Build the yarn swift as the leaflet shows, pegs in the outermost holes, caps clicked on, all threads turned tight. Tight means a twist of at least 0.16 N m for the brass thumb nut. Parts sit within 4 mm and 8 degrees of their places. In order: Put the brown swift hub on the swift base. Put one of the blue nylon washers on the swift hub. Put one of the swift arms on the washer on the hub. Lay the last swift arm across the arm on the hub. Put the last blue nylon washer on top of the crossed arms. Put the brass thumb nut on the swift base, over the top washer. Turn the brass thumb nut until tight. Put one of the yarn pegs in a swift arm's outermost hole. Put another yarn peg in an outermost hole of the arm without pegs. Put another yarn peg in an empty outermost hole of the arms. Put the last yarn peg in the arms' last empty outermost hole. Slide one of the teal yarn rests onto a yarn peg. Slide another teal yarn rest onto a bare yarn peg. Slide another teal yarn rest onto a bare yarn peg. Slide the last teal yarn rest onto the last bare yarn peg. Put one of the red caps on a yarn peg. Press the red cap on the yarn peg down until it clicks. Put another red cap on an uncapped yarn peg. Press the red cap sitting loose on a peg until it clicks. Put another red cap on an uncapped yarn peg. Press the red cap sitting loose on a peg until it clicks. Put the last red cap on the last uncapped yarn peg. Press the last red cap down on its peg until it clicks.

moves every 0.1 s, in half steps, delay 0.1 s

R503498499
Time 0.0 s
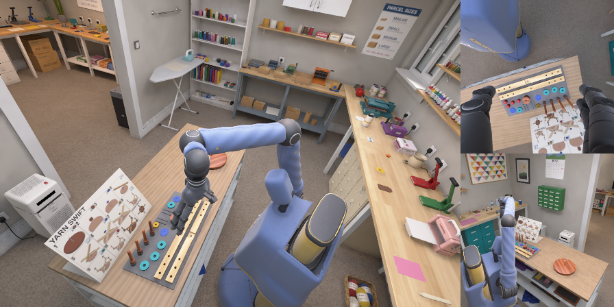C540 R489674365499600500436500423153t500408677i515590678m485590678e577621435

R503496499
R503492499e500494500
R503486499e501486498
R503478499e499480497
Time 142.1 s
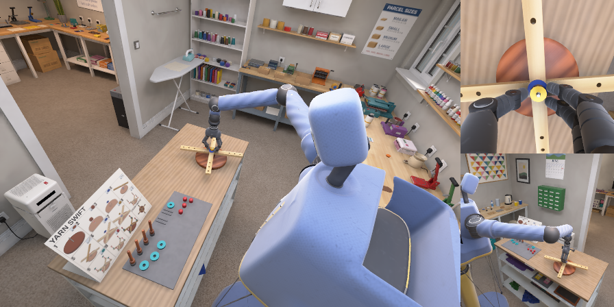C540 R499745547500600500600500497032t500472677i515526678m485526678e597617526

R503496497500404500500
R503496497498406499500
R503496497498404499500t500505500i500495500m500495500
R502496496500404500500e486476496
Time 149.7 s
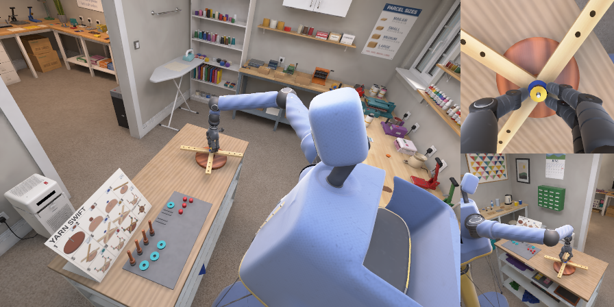C540 R499745548500600500553500415032t500473676i515526678m485526678e599624526

R502496494500404500500e492484499
R502496494498404499500
R500494496500406500500e490480498
R502496496500406500500
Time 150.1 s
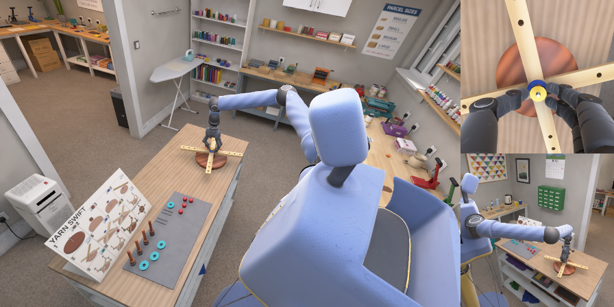C540 R499745547500600500596500472032t500473676i515526678m485526678e597620526

R502496496500404500500
R503496497498404499500e486480498
R503496497498404499500
R502496496499404502500t500504500i500494500m500495500
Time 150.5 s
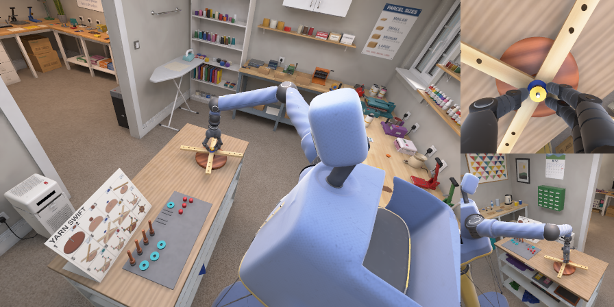C540 R499744547500600500586500551032t500473676i515526678m485526678e595614525

R503500497499404502500
R503494499500414500500t500504500i500494500e484478496
R502496496500448500500t500499500i500494499m500495500
R500496496500484500500i500499500m500495500
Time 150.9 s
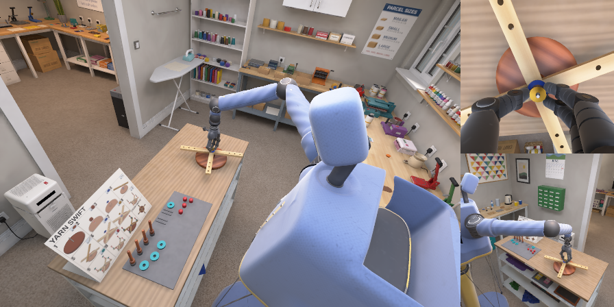C540 R499745547500600500545500589024t500475677i515521679m485522678e594610525

Rm500495500
R502496496500510500500t500504499i500496499m500498499
R500496496500546500500t500512497i500490497m500493497
R500498496500580500500t500515495i500488496m500491496
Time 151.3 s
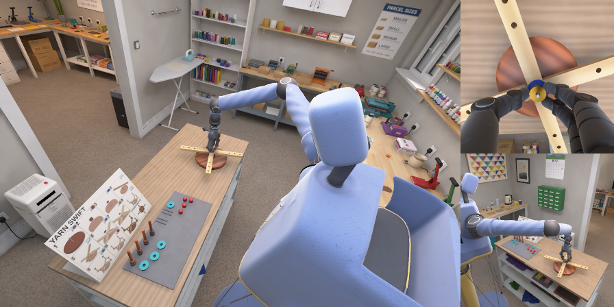C540 R499745547500600500555500583021t500477676i515520678m485519678e595610525

R500496496502594501500t500514495i500487495m500489496
R500496496503596499500t500515494i500486494m500488495
R499496497501594498500t500517493i500484494m500487495e493526501
R497496497500598500500
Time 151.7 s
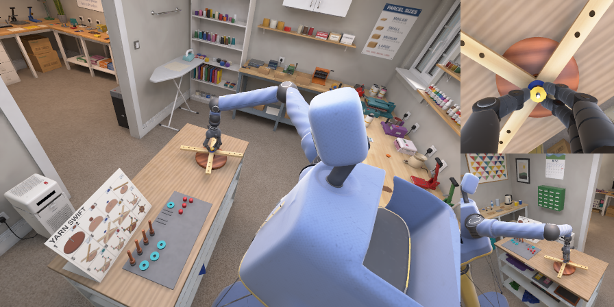C540 R499745547500600500596500526018t500478676i515519678m485517677e596616526

R497496497502596501500
R499496497502596501500e502524501
R499496497500596500500
R499496497500596500500
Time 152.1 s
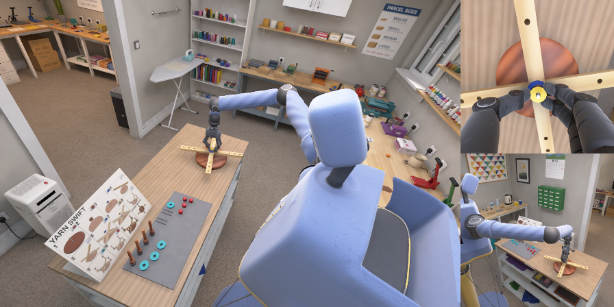C540 R499745548500600500590500456018t500478676i515519678m485517677e598621526

R499496497500598500500
R499496497500596500500e497518501
R499496497500596500500
R499496497502594501500
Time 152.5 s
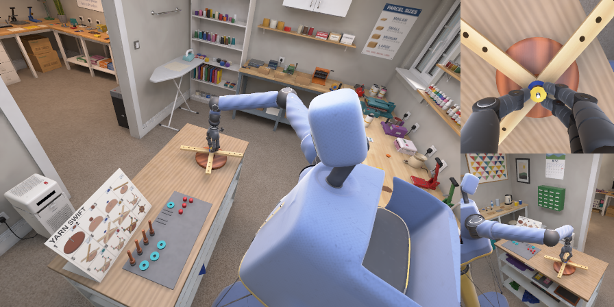C540 R499745548500600500545500411018t500478676i515519678m485517677e599624526

R499496497502596501500
R499496497500596500500
R499496497500596500500e496518500
R499496497500596500500
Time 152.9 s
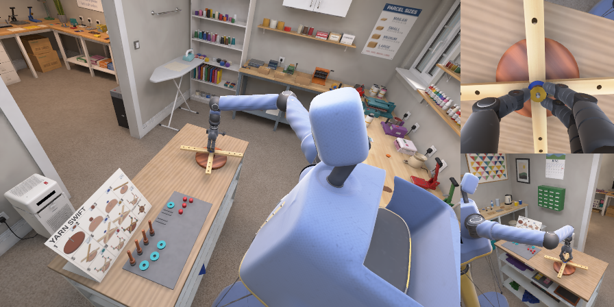C540 R499745548500600500465500406018t500478676i515519678m485517677e600629526

R501496498500596500500
R501496498501596498500m500489496
R501496498503596499500e496514498
R501496498502596501500
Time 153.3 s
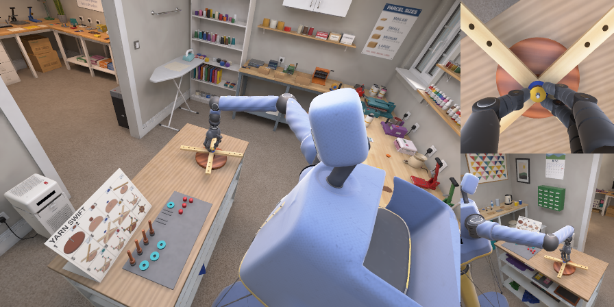C540 R499745548500600500416500446018t500477676i515519678m485517677e601633526

R502496496502596501500
R502496496500596500500
R502496496500596500500
R502496496502596501500e500516500
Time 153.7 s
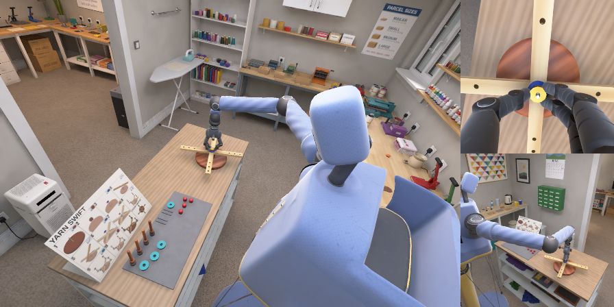C540 R500745548500600499401500516018t500477676i515519678m485517677e602636526

R500496496503596499500
R500496496500596500500
R500496496500596500500e496516498
R500496496500596500500
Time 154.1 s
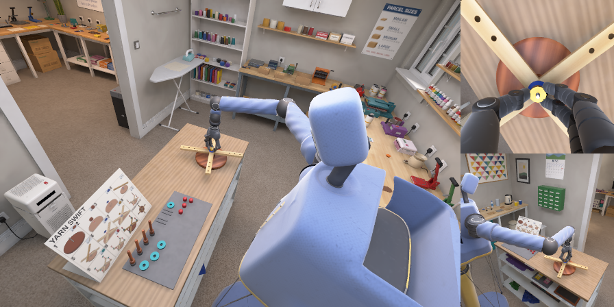C540 R500745548500600500437500578018t500477676i515519678m485517677e603639526

R500496496501592498500
R500496496501558498500
R500496496500522500500
Rt500516494i500487495m500490497
